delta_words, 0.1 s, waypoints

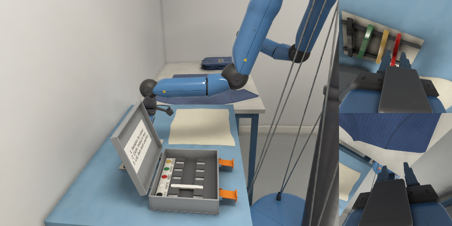R 393 447 1493, 0 100 0, 77 0 64, 45. L -135 534 948, -17 99 1, 9 0 100, 28. Base. Camera 579, -3 41 91, 100 7 0

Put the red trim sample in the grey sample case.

R right 0 L left 2 down 7 tipaway 0 B500500500
